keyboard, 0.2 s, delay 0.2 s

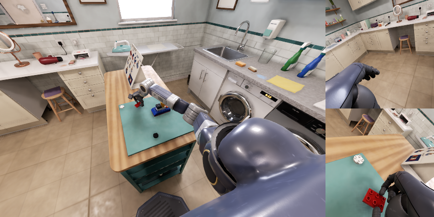R -174 551 590, 0 100 0, -69 0 72, 16, tips 18 23 108, 18 64 109, 6 44 64, -10 41 57, -22 41 52. L -436 346 -126, -5 92 39, 92 19 -34, 96, tips 15 12 123, 21 -106 124, 4 -106 125, -13 -107 122, -28 -104 102. Base. Head -33 45. Camera 591, 0 71 70, 100 0 0

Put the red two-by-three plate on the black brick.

R> d38 r22 s13 k1 e5 j1 x14 middle 0 1 -1 ring 0 1 -1
